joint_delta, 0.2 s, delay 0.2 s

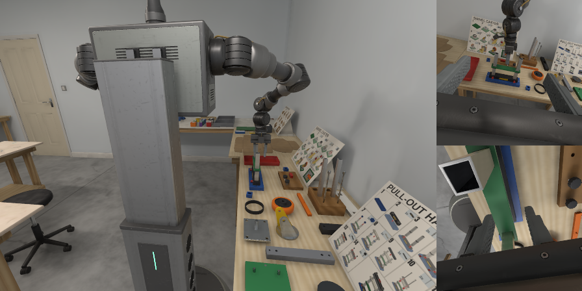R joints 77 48 -116 94 -60 -6 -46, 438 -385 927, -11 0 -99, 2 -100 0, 46. L joints 82 47 -119 111 13 25 -113, 470 73 1188, 0 -99 -15, -100 0 0, 110. Torso joints 935. Base. Camera -641 -292 1353, 94 13 -33, 13 -99 -2

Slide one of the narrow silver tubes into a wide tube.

R547637497555482502414480 L499500500499501501499500
